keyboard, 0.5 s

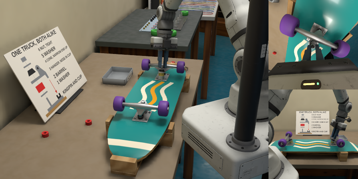R 110 529 1373, -8 97 -24, 96 14 24, 13. Base. Camera 1489, -1 43 90, 100 3 0

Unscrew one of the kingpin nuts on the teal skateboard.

> d2 w1 i2 q23 j5 z15
